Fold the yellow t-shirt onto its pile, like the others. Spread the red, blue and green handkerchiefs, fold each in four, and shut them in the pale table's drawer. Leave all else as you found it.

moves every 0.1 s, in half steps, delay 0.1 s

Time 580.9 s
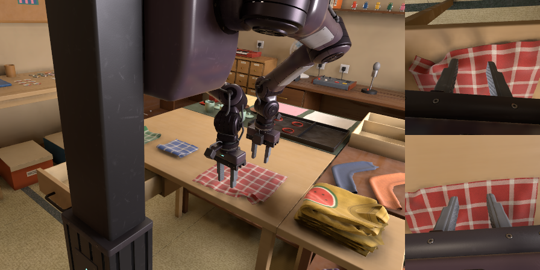C523 R562625499506599511580502440041e574509435 L529626456508599509426500567041e470533497

R487506506 L489500502500480500500
R491502503498500499500 L493500500
hold
hold
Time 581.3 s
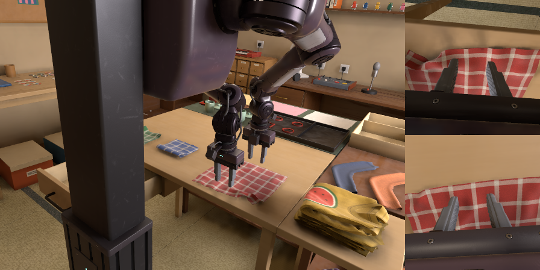C523 R560626500507599509580500440041e571510437 L527626457508599510420500560041e469534497

hold
hold
hold
R502500497
hold
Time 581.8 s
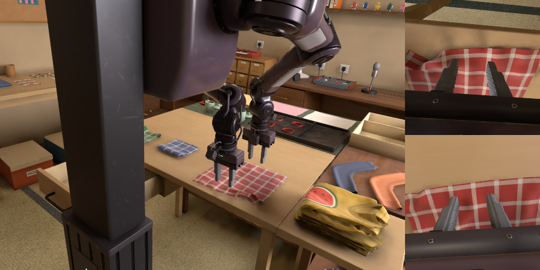C523 R561626500507599509580500440041e571510436 L528626457508599510420500560041e469534497

L501498498
hold
hold
R498502499 L498504499500498500500
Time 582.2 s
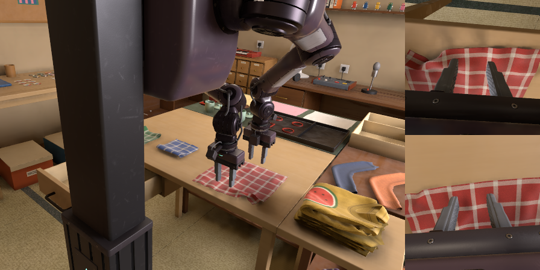C523 R561626500507599509580500440041e571510436 L528626457508599510420500560041e469534497

R498508499500498500500 L500510500
R498514499 L503516499
R498516499 L503516499500498500500
R500514500501498498500 L501516498
